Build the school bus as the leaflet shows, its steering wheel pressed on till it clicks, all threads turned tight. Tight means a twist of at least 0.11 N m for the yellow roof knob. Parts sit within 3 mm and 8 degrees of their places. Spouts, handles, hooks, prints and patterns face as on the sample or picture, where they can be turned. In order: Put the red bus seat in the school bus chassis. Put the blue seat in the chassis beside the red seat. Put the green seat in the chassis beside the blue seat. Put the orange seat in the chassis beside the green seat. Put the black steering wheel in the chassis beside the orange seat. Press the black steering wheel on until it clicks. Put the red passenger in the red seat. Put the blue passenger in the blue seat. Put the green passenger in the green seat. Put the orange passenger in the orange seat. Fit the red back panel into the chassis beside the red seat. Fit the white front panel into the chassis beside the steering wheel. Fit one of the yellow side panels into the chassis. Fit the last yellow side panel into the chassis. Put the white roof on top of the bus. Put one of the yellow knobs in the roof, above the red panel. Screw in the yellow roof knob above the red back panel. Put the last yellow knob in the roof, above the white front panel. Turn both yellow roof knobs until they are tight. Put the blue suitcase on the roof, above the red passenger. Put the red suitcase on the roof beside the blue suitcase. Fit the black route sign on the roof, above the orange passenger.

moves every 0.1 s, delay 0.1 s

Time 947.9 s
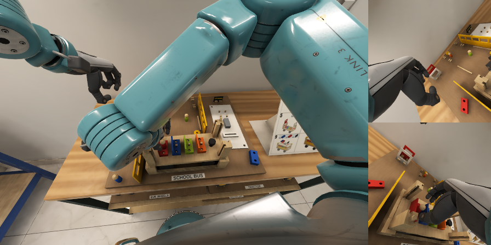C549 R484578303507600505521493597043t514518624i524576625m506576625e532504310 L449555326500600499485499401018t517476606i517430608m506457574e386522261 E484550

R479472488500492500500e492489490
R466486481499488501500e480507495
R458500477499485502500e472512493
R455511476499483503500e468511488
R456517476499483503500e469514488
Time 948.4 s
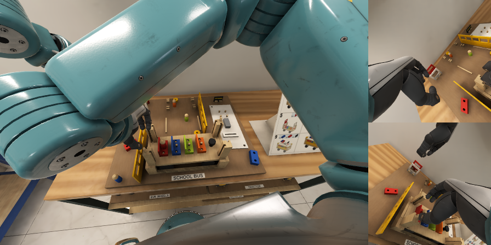C549 R470567296505600505505494600043t515517624i524576625m506576625e526501305 L449555326500600500485499401018t517476606i517430608m506457574e386522261 E484550

R458523477499485502500e469526492
R462530479499486502500e470540496
R468536483499488502500e476550500
R475539487499491502500e482553501
R483538491499494502500e488552501
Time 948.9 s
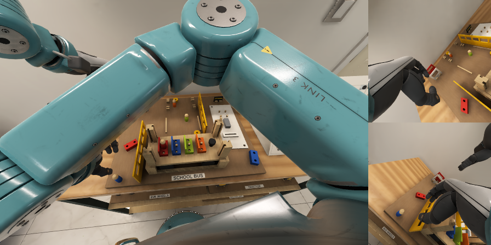C549 R449580285501600504478496598043t515517624i524576625m506576625e511517302 L449555326500600500485499401018t517476606i517430608m506457574e386522261 E484550

R490534494500496501500e494545501
R496528498e498537501
R498521499500499501500e500528500
R500511499e501516500
R500504500
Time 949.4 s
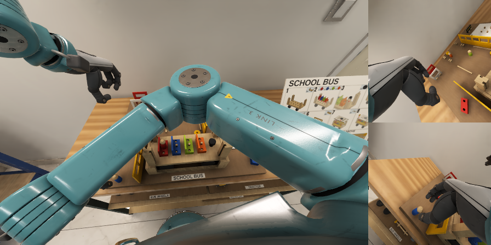C549 R444596282499600504472496596043t515517624i524576625m506576625e507538302 L449555326500600500485500401018t517476606i517430608m506457574e386522261 E484550

hold
hold
hold
R501507500t500503500i500497500m500497500e501510500
R501515500t500506500i500495500m500495500e502520499
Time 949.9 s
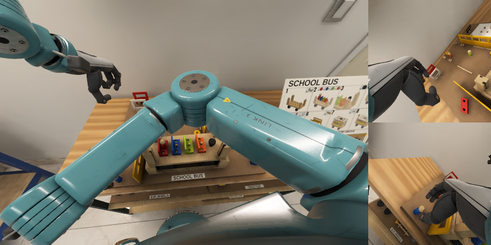C549 R444597282499600504472496596043t515517624i524576625m506576625e507540302 L449555326500600500485500401018t517476606i517430608m506457574e386522261 E484550

R500517501m500495500e502522498
R500515501t500505500i500495500m500495500e501517498
R500511500t500504500i500495500m500495500e501514498
R500508500t500504500i500495500m500495500e501512498
R500505500t500504500i500495500m500495500e501507499
